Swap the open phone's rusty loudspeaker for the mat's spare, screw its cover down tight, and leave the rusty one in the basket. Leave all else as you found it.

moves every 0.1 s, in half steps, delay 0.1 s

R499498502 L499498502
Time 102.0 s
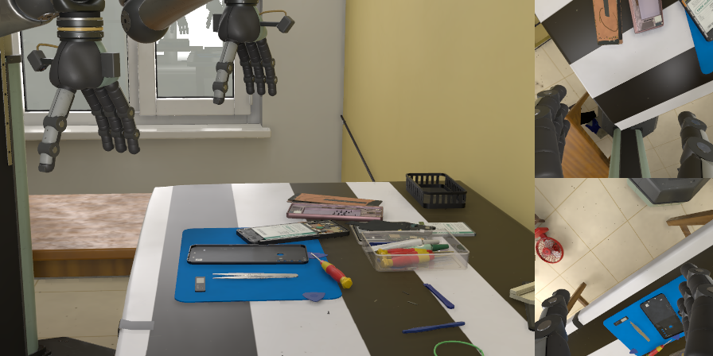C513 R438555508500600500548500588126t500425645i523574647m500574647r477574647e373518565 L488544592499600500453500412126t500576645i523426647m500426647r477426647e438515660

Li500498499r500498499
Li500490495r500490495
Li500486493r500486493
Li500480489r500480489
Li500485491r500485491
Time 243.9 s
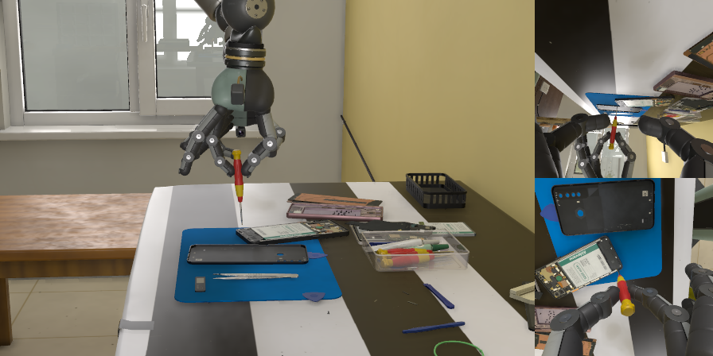C513 R489566536493600500401493510005t500488644i523578645m500511646r477578645e513465471 L491572578503571429600500505029t500525629i523398629m500478631r477397629e438466654

R500498496503616499500
R497498497502616501500e501522483
R497498497502612501500
R499498497500610500500e500506496
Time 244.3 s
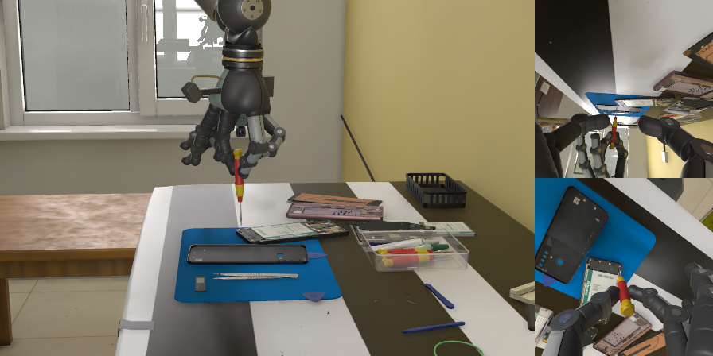C513 R489565535496600506444493582005t500488644i523578645m500511646r477578645e514468466 L491571578504571429600500505029t500525629i523398629m500478631r477397629e438466654

R497500497500612500500e498502504
R496500498501610498500e498500510
R496498498501610498500e498496514
R497498497501610498500e497500518
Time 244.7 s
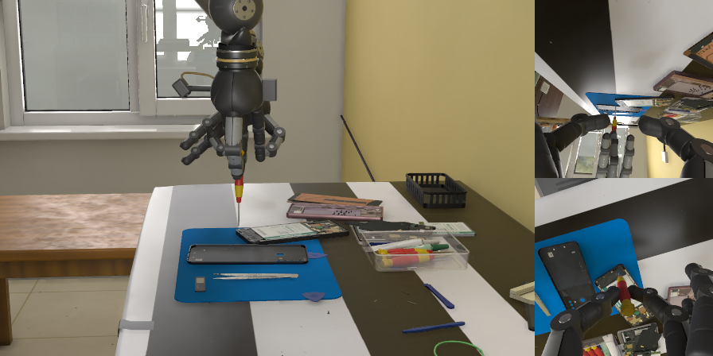C513 R489566535501600507522493597005t500488644i523578645m500511646r477578645e514470466 L491572578503571429600500505029t500525629i523398629m500478631r477397629e438466654

R497498497502576501500
R498498499502534501500
hold
hold
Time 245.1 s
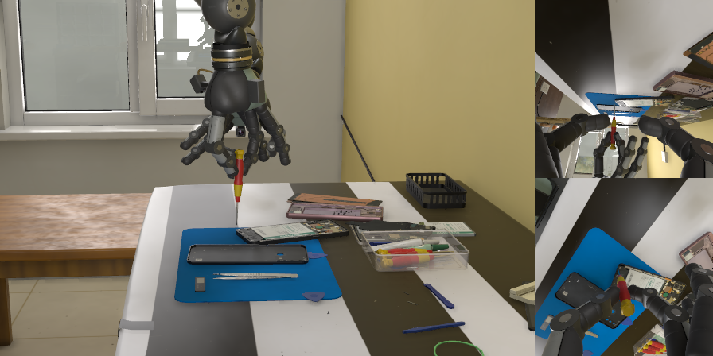C513 R489565535505600506571493570005t500488644i523578645m500511646r477578645e513470468 L491572578504571429600500505029t500525629i523398629m500478631r477397629e438466654

R499504502e499496508
R503510503e498488514
R503510503e499486513
R503508499e499492508
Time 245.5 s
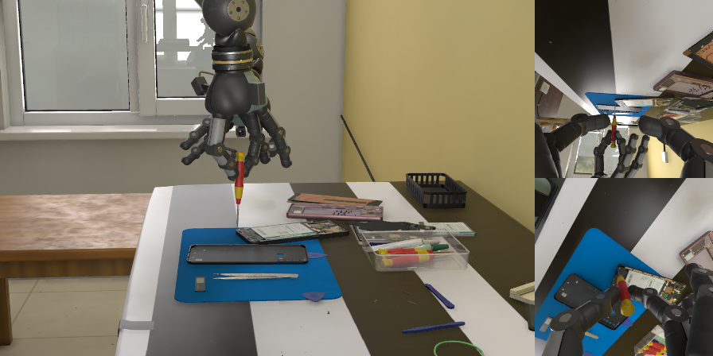C513 R489567536505600506571493570005t500488644i523578645m500511646r477578645e513469469 L491571578504571429600500505029t500525629i523398629m500478631r477397629e438466654

Re499496502
hold
hold
hold
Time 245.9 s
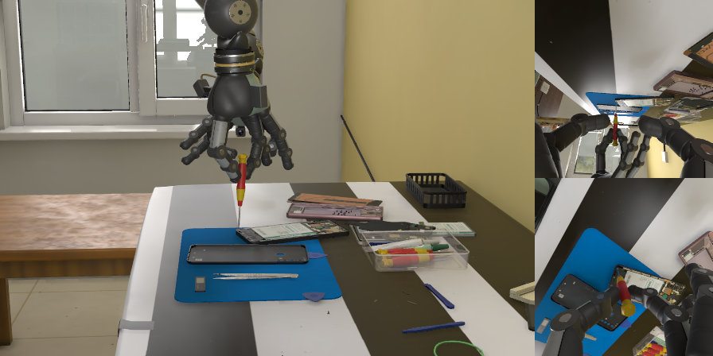C513 R490567536505600506570492571005t500488643i523578645m500511646r477578645e513467470 L491571578503571429600500505029t500525629i523398629m500478631r477397629e438466654

R497496497
R497492497
hold
hold
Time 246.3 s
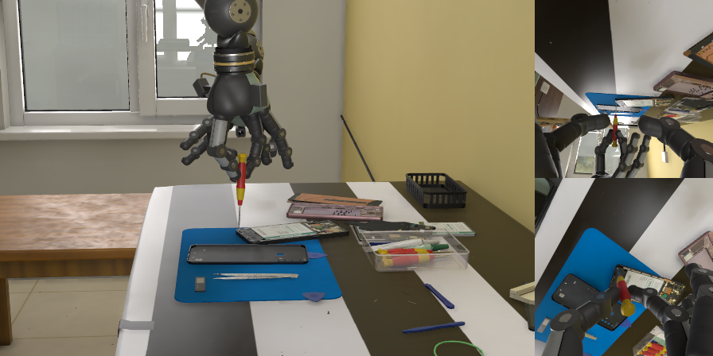C513 R490567536505600506571493571005t500488644i523578645m500511646r477578645e513467470 L491572578503571429600500505029t500525629i523398629m500478631r477397629e438466654

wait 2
R498500499t500517492m500469482
R498504499
R499506497
R499504497
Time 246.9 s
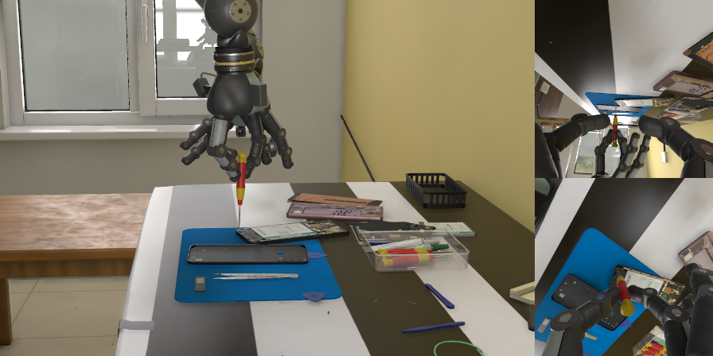C513 R490567536505600506571493571005t500488644i523578645m500511646r477578645e513467470 L491571578504571429600500505029t500525629i523398629m500478631r477397629e438466654

hold
hold
R499496497
R499492497
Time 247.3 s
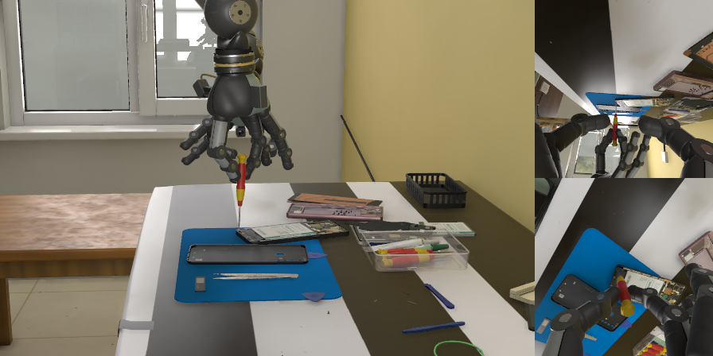C513 R490567536505600506570493571005t500488644i523578645m500511646r477578645e513467470 L491571578504571429600500505029t500525629i523398629m500478631r477397629e438466654

hold
hold
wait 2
R499500497
R499504497
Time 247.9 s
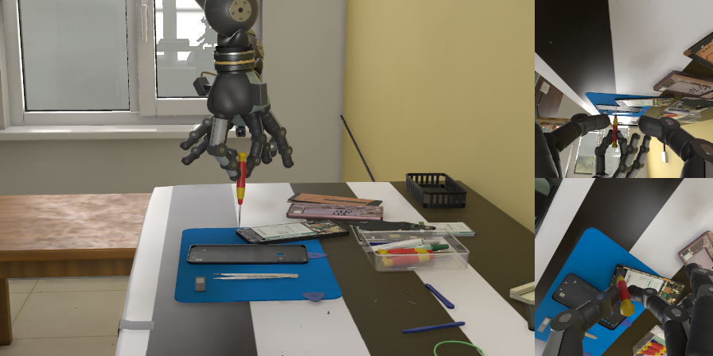C513 R490566536505600506571493571005t500488644i523578645m500511646r477578645e513467470 L491571578504571429600500505029t500525629i523398629m500478631r477397629e438466654

R499506497
R497504497
hold
hold
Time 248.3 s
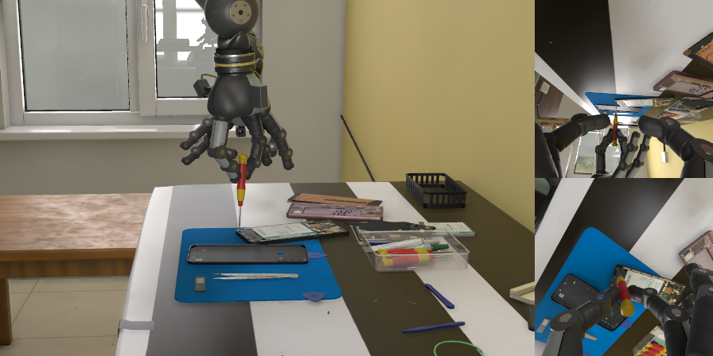C513 R490567536505600506571493571005t500488644i523578645m500511646r477578645e513467470 L491571578504571429600500505029t500525629i523398629m500478631r477397629e438466654

hold
R498502499500454500500
R497504501498406499500e503476503
R497504501498388499500
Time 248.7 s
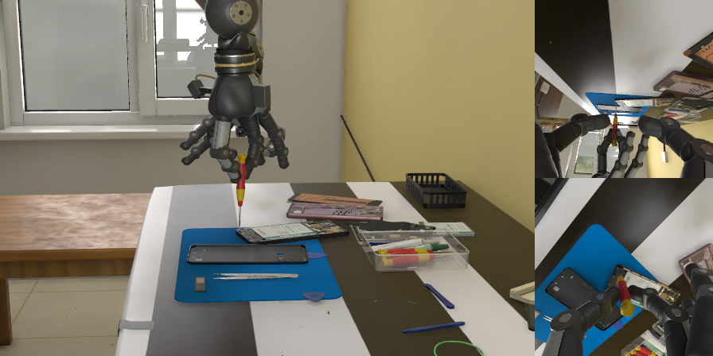C513 R490567536503600507552492585005t500488644i523578645m500511646r477578645e513467469 L491572578503571429600500505029t500525629i523398629m500478631r477397629e438466654

R496502498500384500500e501466509
R496502498499384502500
R494502498499382502500
R496502498499384502500e494466524
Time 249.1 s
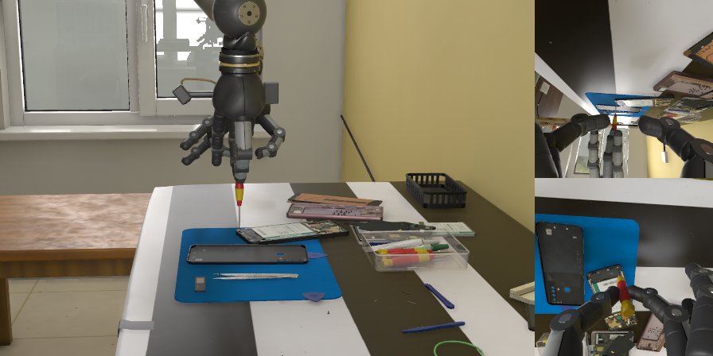C513 R489567536497600507470493595005t500488644i523578645m500511646r477578645e514459471 L491571578504571429600500505029t500525629i523398629m500478631r477397629e438467654

R495502496500384500500
R497504497500384500500
R495502496498386499500
R495502496498384499500e490488528
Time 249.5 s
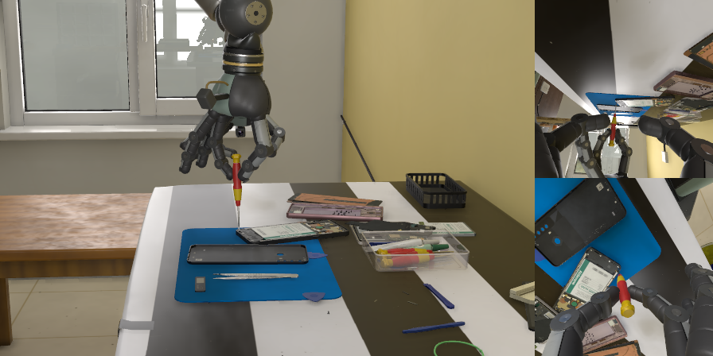C513 R488567536493600503408493539005t500488644i523578645m500511646r477578645e512452476 L491572578503571429600500505029t500525629i523398629m500478631r477397629e438466654

R498502495500386500500e493508517
R498502495499386502500e498514510
R499502493499384502500e498518510
R500504496500386500500e496508515
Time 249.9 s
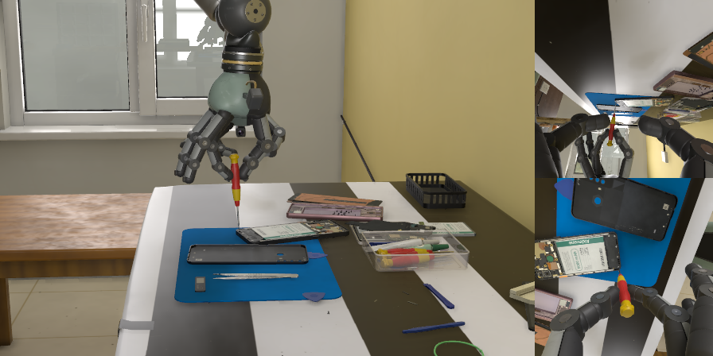C513 R488567535493600497411493456005t500488644i523578645m500511646r477578645e511451480 L491571578504571429600500505029t500525629i523398629m500478631r477397629e438467654

R500502496498386499500e496510515
R500502496498386499500e498514510
R502504496500384500500e498520506
R502504496500382500500e503524497
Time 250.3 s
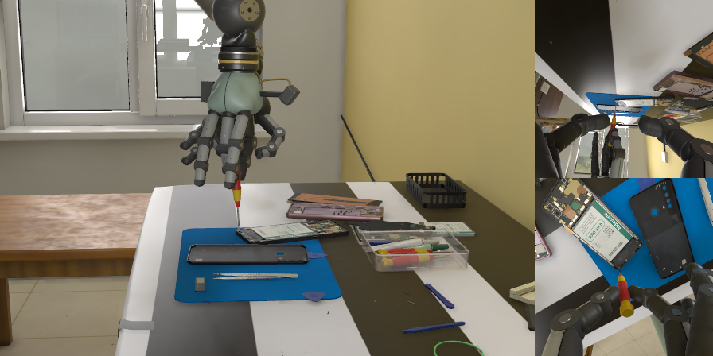C513 R488567534499600493474493404005t500488644i523578645m500511646r477578645e510453482 L491571579504571429600500505029t500525629i523398629m500478631r477397629e438466654

R502502496500384500500e500514500
R501502498500384500500e501512498
R501502498500384500500e500502500 Le504500500
R501504498500386500500e503504493
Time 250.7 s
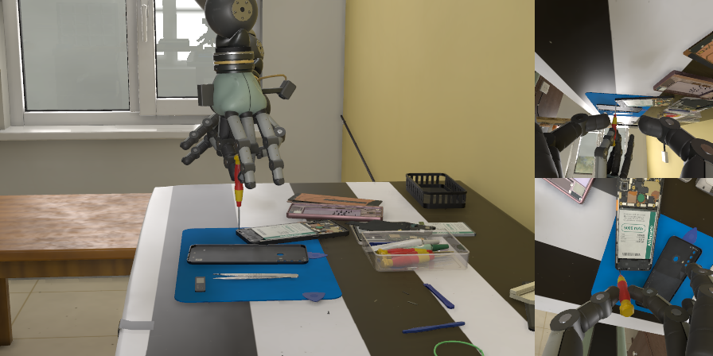C513 R489567534504600495557493418005t500488644i523578645m500511646r477578645e510456482 L491572578503571429600500505029t500525629i523398629m500478631r477397629e438466654

R503504499500386500500e503496493
R500502500500386500500 Le500502500
R499502502498392499500
R498496499498432499500
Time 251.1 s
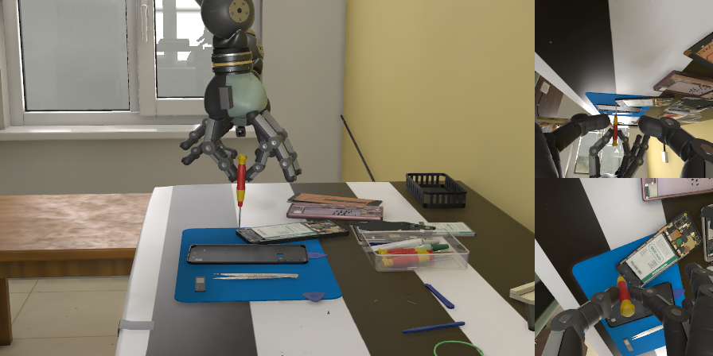C513 R490567535508600500599493489005t500488644i523578645m500511646r477578645e511453481 L491572578503571429600500505029t500525629i523398629m500478631r477397629e438466654

R498492499500484500500
R499492497502544501500
R497492497503590499500
R494494498501610498500
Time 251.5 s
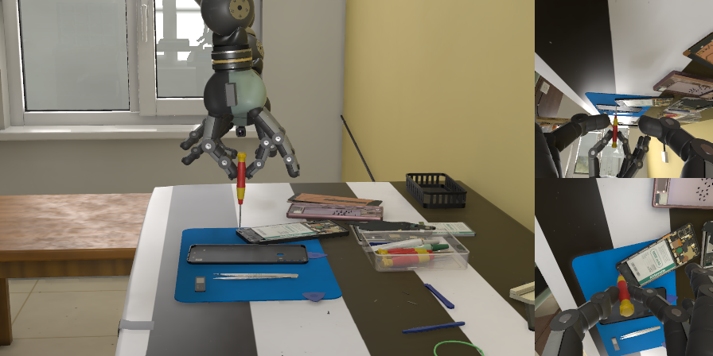C513 R490566535507600499596493474005t500487644i523578645m500511646r477578645e511453480 L491571578504571429600500505029t500525629i523398629m500478631r477397629e438466654

R494496498500614500500
R494498498500614500500e501524503
R496498498501614498500
R494498498499614497500
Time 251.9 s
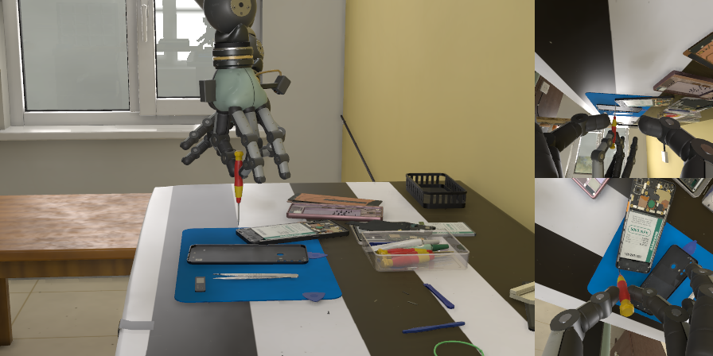C513 R489566534504600494553493415005t500487644i523578645m500511646r477578645e511457480 L491571578504571429600500505029t500525629i523398629m500478631r477397629e438466654

R496498498501614498500e501512498
R496500500500614500500e501506498
R497498501500614500500e502504494
R497498501500614500500e504504486
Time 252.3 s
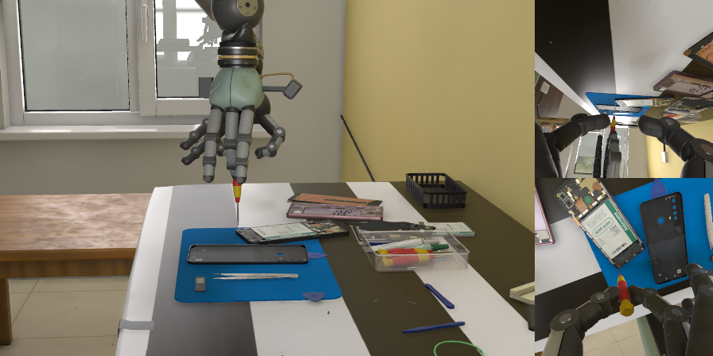C513 R488566535497600492460492409005t500487644i523578645m500511646r477578645e511461478 L491572578503571429600500505029t500525629i523398629m500478631r477397629e438466654

R497498501501614498500
R498500499501614498500e506510476
R498500499502614501500e507508473
R500498500502614501500
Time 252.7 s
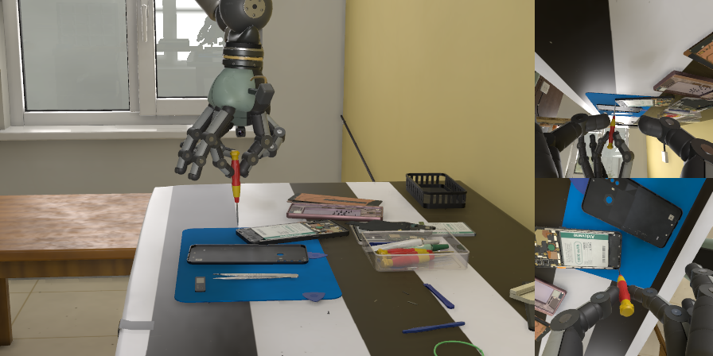C513 R488566535492600496409492460005t500487644i523578645m500511646r477578645e512463475 L491571578503571429600500505029t500525629i523398629m500478631r477397629e439465654

R499498502502614501500e505520472
R500498500500616500500e505508474
R501498498500614500500
R499498497502614501500
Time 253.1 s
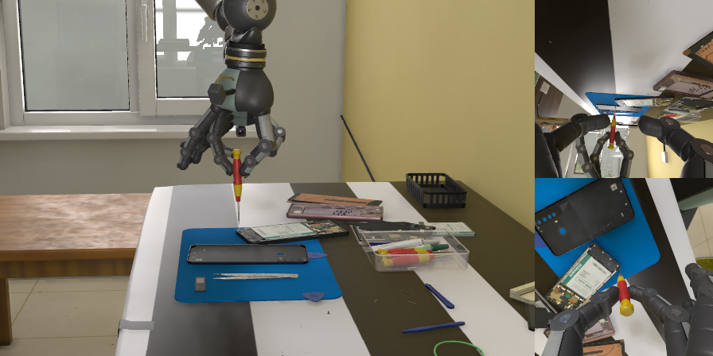C513 R488565536492600504411491544005t500487644i523578645m500511646r477578645e514466469 L491571578504571429600500505029t500525629i523398629m500478631r477397629e438466654

R499500497503612499500e499532476
R499500497501610498500e501504494
R501498498500610500500e501494503
R499496497500610500500
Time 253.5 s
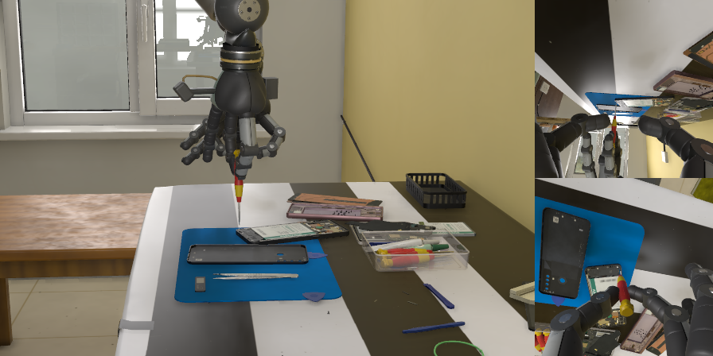C513 R489565536498600509473490596005t500487644i523578645m500511646r477578645e514471464 L491571578503571429600500505029t500525629i523398629m500478631r477397629e438466654

R497498497503610499500e497510507
R499498497503608499500e497494516
R499498497501606498500
R499500497501576498500
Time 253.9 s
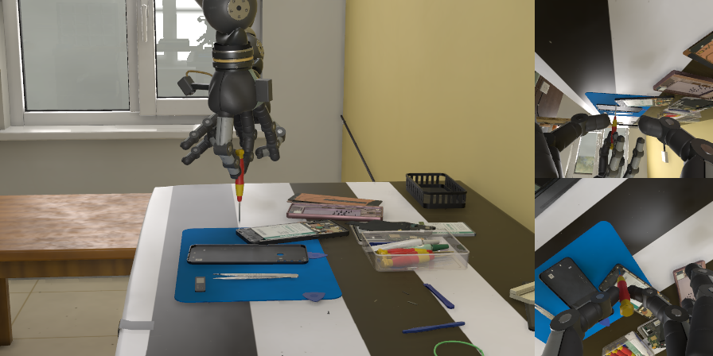C513 R489565535505599509552490585005t500487644i523578645m500511646r477578645e514471465 L491571578504571429600500505029t500525629i523398629m500478631r477397629e438466654

R497500497500532500500
R499498497500508500500
hold
hold
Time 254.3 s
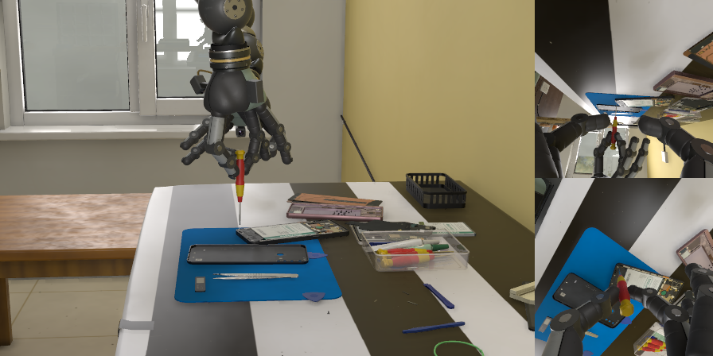C513 R489565535507599507571490570005t500487644i523578645m500511646r477578645e513473467 L491572578503571429600500505029t500525629i523398629m500478631r477397629e438466654

R496502498e501494503
R495508496e502486505
R497510497e501486507
R497508497e499492506
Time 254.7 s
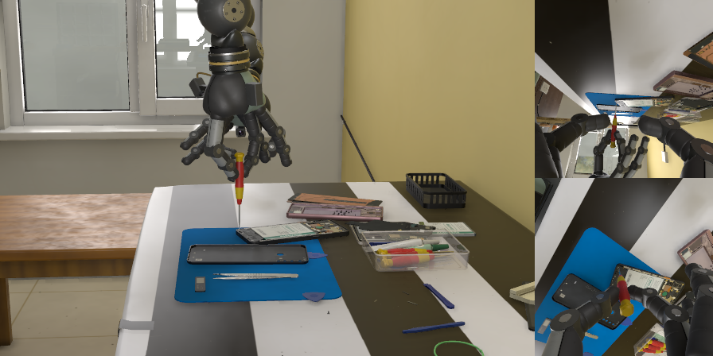C513 R489567535507599507571490570005t500487644i523578645m500511646r477578645e513471468 L491572578504571429600500505029t500525629i523398629m500478631r477397629e438466654

R499504497e500490504
Re499498502
hold
hold
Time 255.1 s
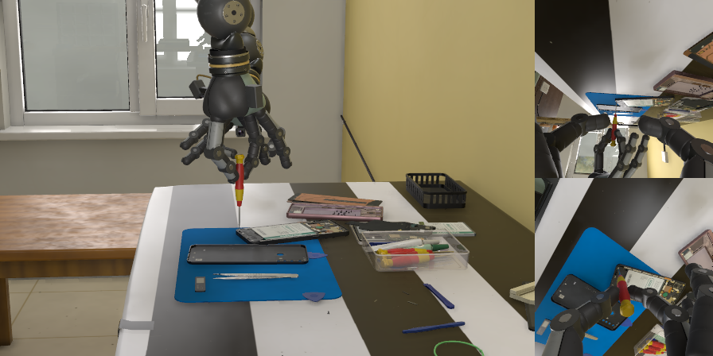C513 R489567535507599507571490570005t500487644i523578645m500511646r477578645e513469469 L491571578504571429600500505029t500525629i523398629m500478631r477397629e438466654

R497504497500456500500
R497502497500410500500e505480489
R499502497499392502500
R501504498499392502500t500517492m500469481
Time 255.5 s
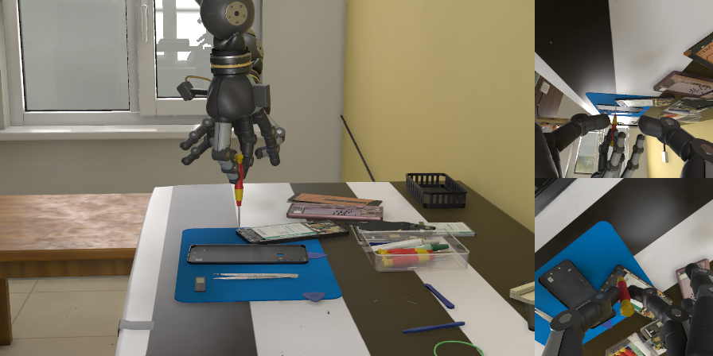C513 R489567535504599510536490593005t500487644i523578645m500511646r477578645e514467467 L491572578503571429600500505029t500525629i523398629m500478631r477397629e439466654

R501504498500392500500e503474499
R501504498500390500500
R501502498500392500500e498466519
R499502497499392502500
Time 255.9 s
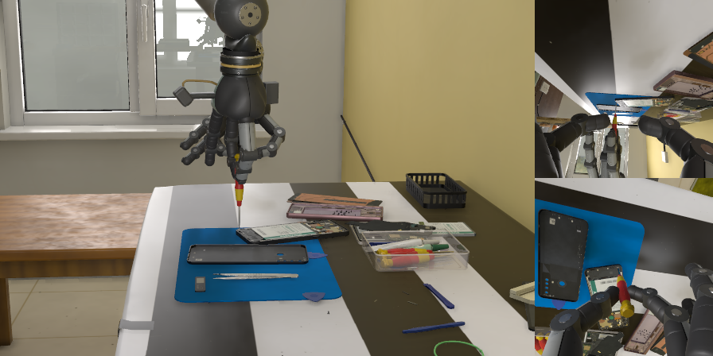C513 R489567535496599510458490590005t500487644i523578645m500510646r477578645e514461467 L491572578504571429600500505029t500525629i523398629m500478631r477397629e438466654

R498504499497390501500
R498504499500398500500
R499504497500436500500e495478522
R500502496500476500500
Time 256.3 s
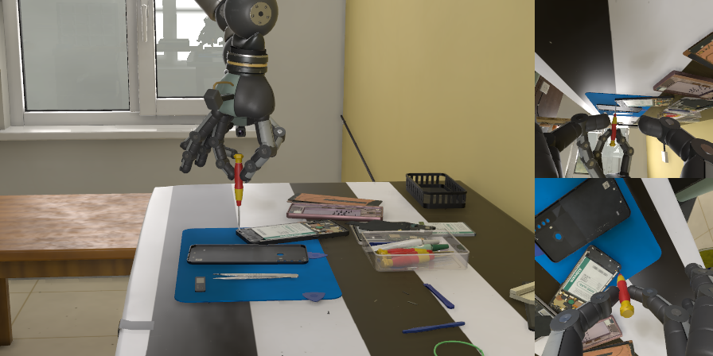C513 R489567536491599504408490537005t500487644i523578645m500510646r477578645e513454473 L491571579504571429600500505029t500525629i523398629m500478631r477397629e438466654

R497494497
R497484497
R499480497
R498482499
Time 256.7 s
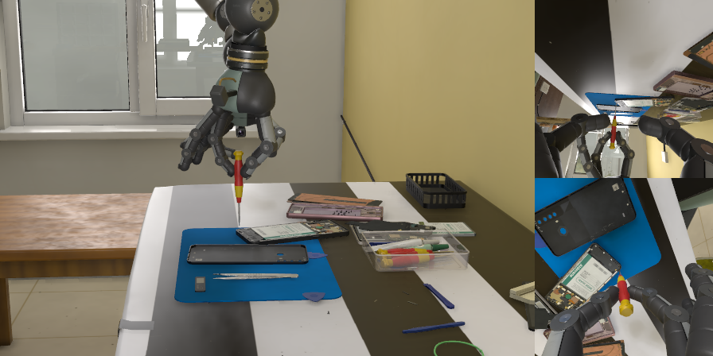C513 R489565535491599504406490533005t500487644i523578645m500510646r477578645e513451474 L491572578503571429600500505029t500525629i523398629m500478631r477397629e438466654

R498490499
hold
hold
R499500497500492500500
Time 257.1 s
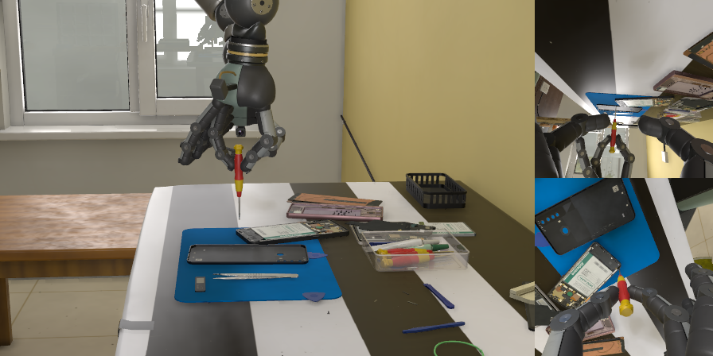C513 R489564535491600504406490533005t500487644i523578645m500510646r477578645e513450473 L491571578504571429600500505029t500525629i523398629m500478631r477397629e438466654

R497502497500482500500
R497504497500478500500
R499506497500478500500
R499506497500478500500
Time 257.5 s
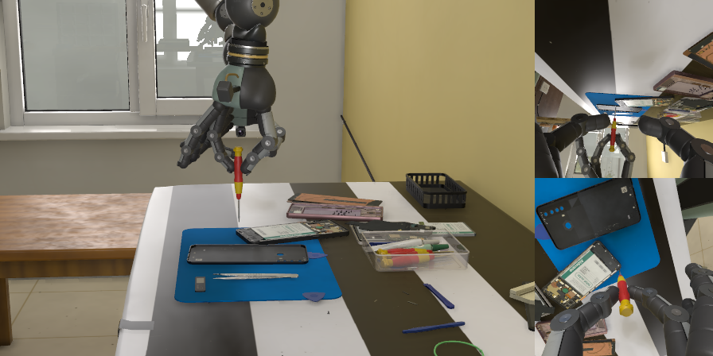C513 R489565535490599502403490521005t500487644i523578645m500510646r477578645e512450474 L491571578504571429600500505029t500525629i523398629m500478631r477397629e438466654

R499504497500478500500
hold
hold
hold
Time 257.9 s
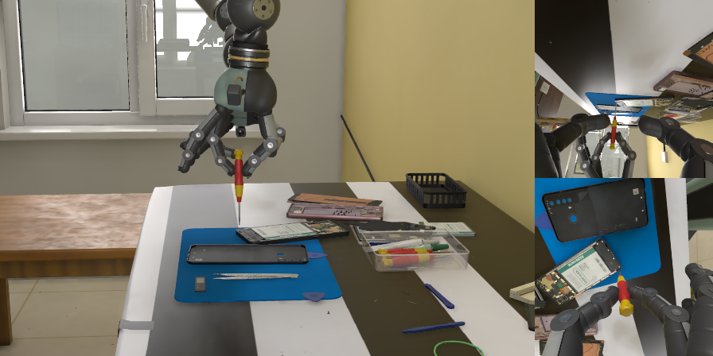C513 R489565535490599501401490509005t500487644i523578645m500510646r477578645e512449476 L491572578504571429600500505029t500525629i523398629m500478631r477397629e438466654

R497504497
R497508497
R497510497
R498508499
R498504499
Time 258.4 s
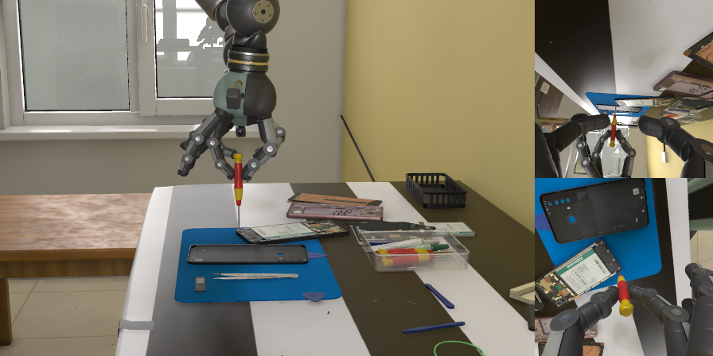C513 R489567535490599501401490509005t500487644i523578645m500510646r477578645e512450476 L491571578503571429600500505029t500525629i523398629m500478631r477397629e438466654

hold
hold
R499504497500542500500
R497504497500586500500e510528472
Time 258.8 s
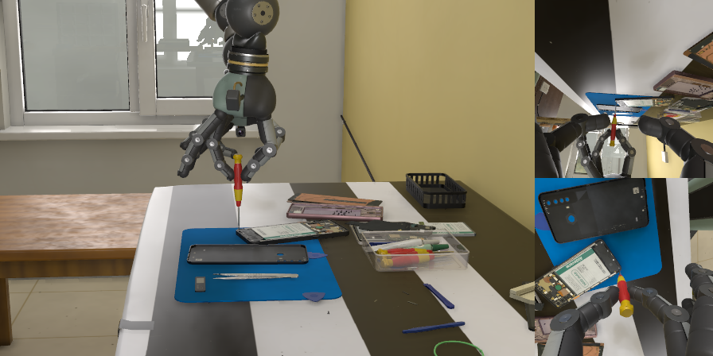C513 R489567535490600502401490513005t500487644i523578645m500510646r477578645e512451476 L491572578504571429600500505029t500525629i523398629m500478631r477397629e438466654

R496504494500604500500
R495504496501604498500
R497504497501606498500
R496504498500606500500e503536484
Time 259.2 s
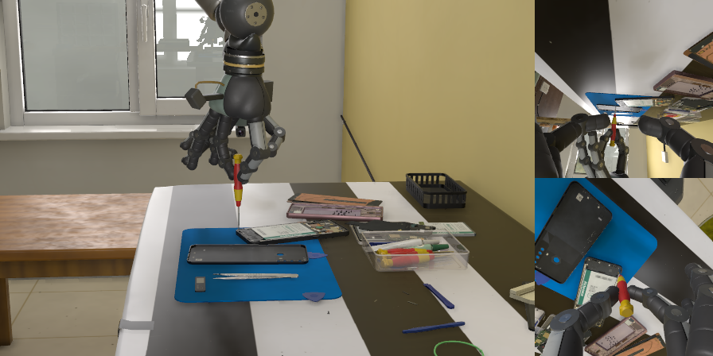C513 R489567535494600508437490577005t500487644i523578645m500510646r477578645e514457470 L491572578503571429600500505029t500525629i523398629m500478631r477397629e439466654

R496504498500606500500
R496504498500608500500
R497504497501606498500e497530501
R497504497501606498500
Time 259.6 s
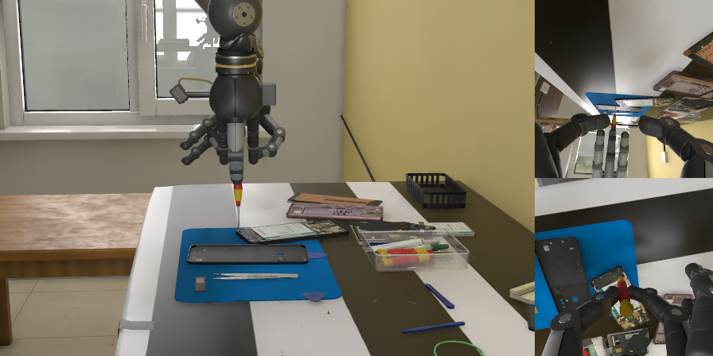C513 R488567535501600510510490599005t500487644i523578645m500510646r477578645e514464467 L491571578504571429600500505029t500525629i523398629m500478631r477397629e438466654

R496504498501606498500
R498504499501598498500e494528515
R499504497500562500500
R499504497500514500500
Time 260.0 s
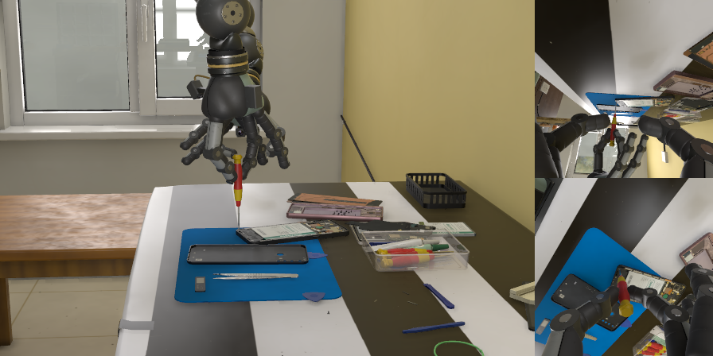C513 R488567535507599507573490568005t500487644i523578645m500510646r477578645e513470469 L491572578503571429600500505029t500525629i523398629m500478631r477397629e438466654

R497504497500458500500
R498504495500412500500e505480487
R501504494499390502500
R502504496499384502500
